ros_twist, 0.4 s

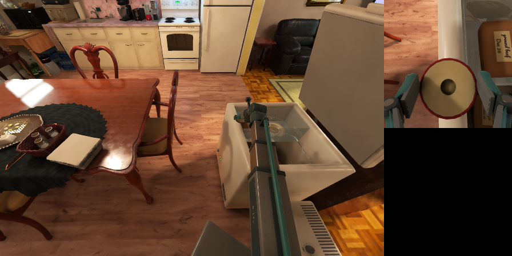R 784 303 264, 51 34 -79, 55 -83 0, 70. Base. Camera 22 213 907, 58 36 -73, 54 -84 0

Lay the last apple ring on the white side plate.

twist: {linear: {x: 0.197, y: -0.150, z: -0.019}, angular: {x: 0.00, y: 0.02, z: -0.23}}
gripper: {position: 0.068}
cmd_vel: {linear: {x: 0.000, y: 0.000}, angular: {z: 0.000}}
